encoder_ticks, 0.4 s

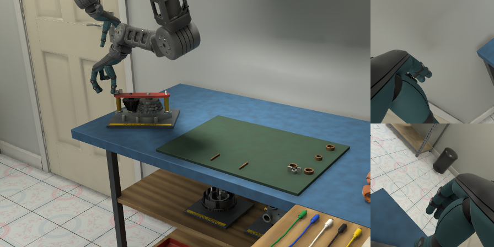R joints 17 1 -87 87 41 -59 -44, 98 200 918, 0 -1 -100, -54 84 -1, 42, tips 20 16 125, 24 72 125, 6 73 125, -10 41 66. L joints -10 104 -56 120 -26 -29 130, 299 490 1012, 1 0 -100, -99 -17 -1, 96, tips 15 12 123, 21 -106 124, 4 -106 125, -13 -107 122. Torso joints 603. Base. Camera -648 -1366 1473, 53 76 -38, 81 -59 -5
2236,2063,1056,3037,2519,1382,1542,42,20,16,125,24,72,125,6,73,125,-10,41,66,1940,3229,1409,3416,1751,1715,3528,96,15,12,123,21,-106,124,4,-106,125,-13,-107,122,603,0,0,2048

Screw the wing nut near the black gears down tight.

2253,2070,1087,3029,2538,1385,1541,32,15,26,123,24,72,125,6,73,125,-10,41,66,1940,3228,1410,3416,1752,1715,3527,96,15,12,123,21,-106,124,4,-106,125,-13,-107,122,603,0,0,2048
